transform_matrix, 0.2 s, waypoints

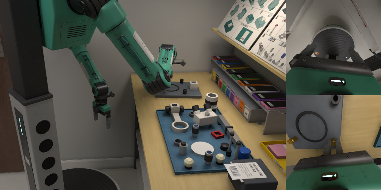R 564 -157 855, -1 0 -100, -55 -83 1, 15. L 269 46 652, 0 0 -100, 0 -100 0, 110. Base. Camera -518 -1132 1494, 62 66 -43, 73 -68 2
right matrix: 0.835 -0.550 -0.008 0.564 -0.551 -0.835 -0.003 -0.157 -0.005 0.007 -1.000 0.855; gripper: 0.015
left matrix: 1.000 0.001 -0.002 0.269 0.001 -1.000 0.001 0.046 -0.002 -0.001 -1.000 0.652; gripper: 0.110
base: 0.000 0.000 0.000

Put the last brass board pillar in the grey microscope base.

right matrix: 0.835 -0.550 -0.008 0.564 -0.550 -0.835 -0.003 -0.157 -0.005 0.007 -1.000 0.849; gripper: 0.000
left matrix: 1.000 0.001 -0.001 0.269 0.001 -1.000 0.001 0.047 -0.001 -0.001 -1.000 0.652
